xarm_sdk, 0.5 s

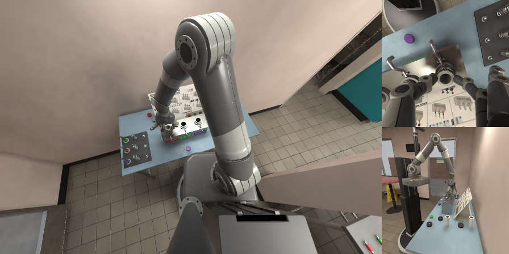R 399 309 171, 1 4 -100, 12 99 4, 34, tips 0 -29 175, 30 107 171, 0 28 177, -30 107 171. Base. Head 0 63. Camera 3 156 944, 45 0 -89, -1 -100 0
arm.set_servo_cartesian([398.7, 309.1, 170.5, 177.8, 0.3, 173.1])
arm.set_gripper_position(192)
arm.move_thumb(0.0, -29.4, 175.1)
arm.move_index(30.3, 106.9, 171.0)
arm.move_middle(0.0, 28.3, 177.1)
arm.move_ring(-30.3, 107.1, 170.9)
base.move(0.0, 0.0, 0.0)
head.move(-0.4, 63.2)

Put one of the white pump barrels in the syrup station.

arm.set_servo_cartesian([399.5, 308.6, 163.5, 177.7, 0.5, 173.1])
arm.set_gripper_position(110)
arm.move_thumb(0.0, -19.3, 172.5)
arm.move_index(30.3, 108.8, 169.6)
arm.move_middle(0.0, 11.8, 172.1)
arm.move_ring(-30.3, 108.1, 170.9)
